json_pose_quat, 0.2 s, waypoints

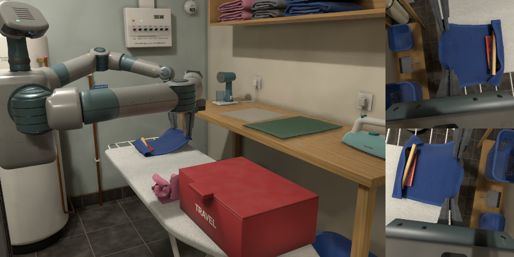R 696 79 950, 0 23 -97, 100 0 0, 6. L 698 234 953, 1 -26 -97, -100 0 0, 4. Base. Camera 38 -1261 1369, 44 86 -25, 89 -46 -2
{"right": {"position": [0.696, 0.079, 0.950], "rotation": [0.080, -0.702, -0.703, -0.080], "gripper": 0.006}, "left": {"position": [0.698, 0.234, 0.953], "rotation": [0.091, 0.702, -0.700, 0.094], "gripper": 0.004}, "base": [0.000, 0.000, 0.000]}

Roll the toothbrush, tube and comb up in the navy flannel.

{"right": {"position": [0.669, 0.080, 0.992], "rotation": [0.078, -0.705, -0.701, -0.080], "gripper": 0.007}, "left": {"position": [0.672, 0.234, 0.994], "rotation": [0.095, 0.702, -0.700, 0.090], "gripper": 0.002}}
